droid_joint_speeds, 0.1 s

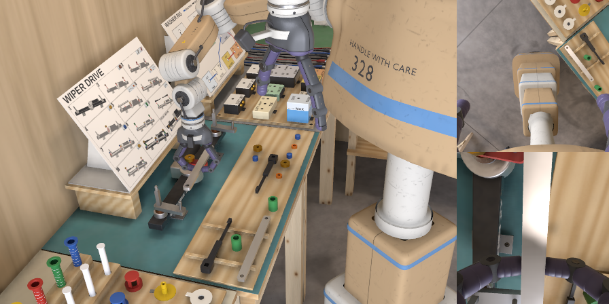R joints 54 68 -78 101 -70 -17 -15, 294 -441 116, 0 0 -100, -70 72 0, 13, tips 0 -15 129, 0 15 129. L joints 152 -12 -125 78 -50 69 -84, 347 21 526, 0 0 -100, 0 -100 0, 126, tips 0 75 146, 0 -74 147. Torso joints 721. Base. Camera 802 607 915, -42 -73 -54, -84 54 -7

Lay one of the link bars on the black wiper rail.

[0.08, -0.15, -0.03, -0.21, -0.17, 0.00, -0.01, 1.00, 0.000, 0.000, 0.000, 0.000, 0.000, 0.000, 0.00, 0.00, 0.00, 0.00, 0.00, 0.00, 0.00, 0.00, 0.000, 0.000, 0.000, 0.000, 0.000, 0.000, 0.000, 0.000, 0.000, 0.00]
